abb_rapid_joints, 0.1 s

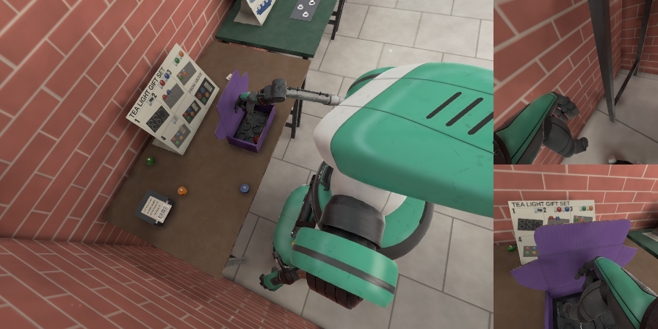R joints 2 34 -7 126 22 -69 69, 485 -212 982, 29 48 -83, 86 -52 0, 32, tips 15 15 124, 15 79 125, 7 43 74, -10 40 66, -22 39 59. L joints -28 -10 23 71 -73 -7 112, 165 334 538, 21 -14 -97, -51 -86 1, 46, tips 15 -16 125, 21 -77 125, 4 -77 125, -12 -78 122, -27 -79 109. Torso joints 336. Base. Camera 133 234 1784, 27 -29 -92, -90 -40 -14
T_ROB_R: MoveAbsJ [2.2,34.4,-6.6,125.7,21.6,-69.4,68.7], vmax, fine, tool0;
T_ROB_R: g_MoveTo 31.5;
T_ROB_R: Set_thumb [14.9,14.5,124.1];
T_ROB_R: Set_index [15.4,78.9,124.8];
T_ROB_R: Set_middle [6.6,43.2,73.9];
T_ROB_R: Set_ring [-10.0,40.3,65.8];
T_ROB_R: Set_little [-21.5,38.9,59.3];
T_ROB_L: MoveAbsJ [-27.9,-9.6,23.3,70.8,-73.4,-7.0,112.1], vmax, fine, tool0;
T_ROB_L: g_MoveTo 46.1;
T_ROB_L: Set_thumb [15.0,-16.2,124.7];
T_ROB_L: Set_index [21.0,-77.2,125.4];
T_ROB_L: Set_middle [4.1,-77.3,125.3];
T_ROB_L: Set_ring [-12.4,-78.0,121.6];
T_ROB_L: Set_little [-27.5,-79.5,109.1];
Set_torso [335.7];
Set_base [0.0,0.0,0.0];

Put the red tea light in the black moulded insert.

T_ROB_R: MoveAbsJ [0.8,36.2,-6.2,125.5,24.4,-65.9,65.0], vmax, fine, tool0;
T_ROB_R: g_MoveTo 24.7;
T_ROB_R: Set_thumb [14.9,21.5,124.1];
T_ROB_R: Set_index [15.4,73.9,124.8];
T_ROB_R: Set_middle [6.6,43.2,72.9];
T_ROB_R: Set_ring [-10.1,40.4,65.5];
T_ROB_R: Set_little [-21.0,39.0,59.5];
T_ROB_L: MoveAbsJ [-28.0,-9.6,23.4,70.8,-73.5,-7.0,112.1], vmax, fine, tool0;
T_ROB_L: g_MoveTo 46.3;
T_ROB_L: Set_thumb [15.1,-16.0,124.7];
T_ROB_L: Set_index [20.9,-77.6,125.5];
T_ROB_L: Set_middle [4.1,-77.4,125.3];
T_ROB_L: Set_ring [-12.5,-77.5,121.6];
